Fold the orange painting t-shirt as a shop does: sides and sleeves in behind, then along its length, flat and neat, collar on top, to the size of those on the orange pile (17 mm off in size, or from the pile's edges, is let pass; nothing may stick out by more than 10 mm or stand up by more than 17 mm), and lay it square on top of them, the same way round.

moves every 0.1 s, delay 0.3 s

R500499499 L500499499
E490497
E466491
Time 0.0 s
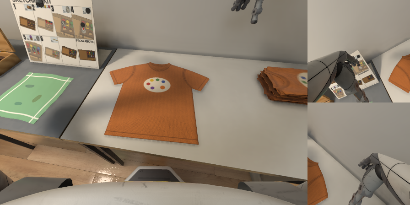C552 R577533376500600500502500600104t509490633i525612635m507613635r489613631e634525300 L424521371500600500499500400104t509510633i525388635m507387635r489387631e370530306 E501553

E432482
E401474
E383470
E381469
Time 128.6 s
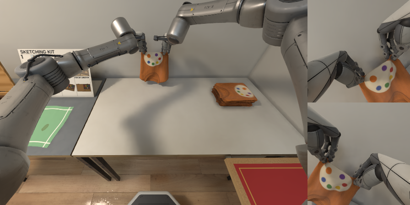C546 R516574434489593534503466594000t517541635i527554636m506559636r489551631e576509329 L484575438519594529479533408000t517459634i526445636m506442635r489448631e412552332 E500546

Rt502520493 Lt502482493
Rt502520493 Lt502482493
R499499498t502520493 Lt502482493
R499499497t502520493 Lt502482494
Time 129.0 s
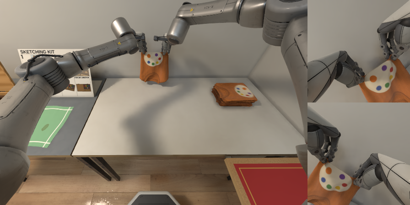C546 R516574434489593534504466594000t517541635i527554636m506559636r489551631e576509329 L484575438519594530479533408000t517459635i526445636m506442635r489448631e412552332 E500546

Rt502520493 Lt502482494
Rt502520493 Lt502482494
Rt502520493 Lt502482493
Rt502520493 Lt502482493
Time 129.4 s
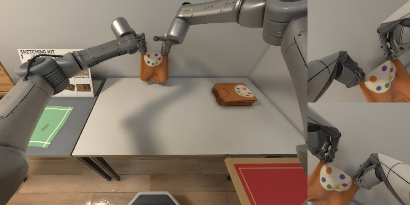C546 R516574433489593534503466594000t517541635i527554636m506559636r489551631e576509329 L484575438519594530479533408000t517459635i526445636m506442635r489448631e412552332 E500546

Rt502520493 Lt502482493
Rt502520493 Lt502482493
Rt502520493 Lt502482494
Rt502520493 Lt502482494
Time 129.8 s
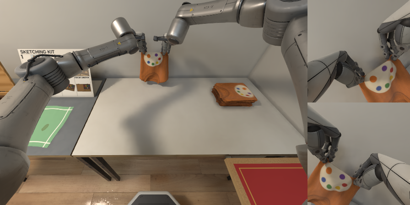C546 R516574433489593534503466594000t517541635i527554636m506559636r489551631e576509329 L484575438519594530479533408000t517459634i526445636m506442635r489448631e412552332 E500546

Rt502520493 Lt502482494
Rt502520493 Lt502482493
Rt502520493 Lt502482493
Rt502520493 Lt502482493
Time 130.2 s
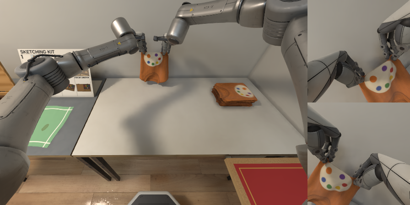C546 R516574433489593534503466594000t517541635i527554636m506559636r489551631e576509329 L484575438519594530479533408000t517459635i526445636m506442635r489448631e412552332 E500546

Rt502520493 Lt502482493
Rt502520493 Lt502482494
Rt502520493 Lt502482494
R500500499t502520493 L501500499501500499500t502482494
R499503499500499500500t502520493 L501502499t502482493
R499506499t502520493 L500505500t502482493
R501509500t502520493 L500508500t502482493
R501512500t502520493 L500512499t502482493
R500514499t502520493 L500515499t502482494
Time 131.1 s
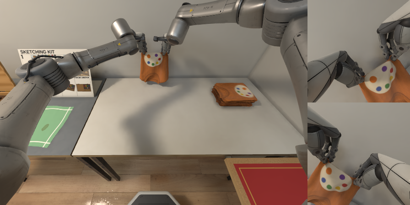C545 R515576434489593534503466594000t517541635i527554636m506559636r489551631e575510329 L485576438520593530480534408000t517459635i526445636m506442635r489448631e412553332 E500546

R500516498t502520493 L500516499501499500500t502482494e503509500
R500515493t502520493 L500514493t502482494
R499511485t502520493 L499511486t502482493
R498506480t502520493 L497507481t502482493
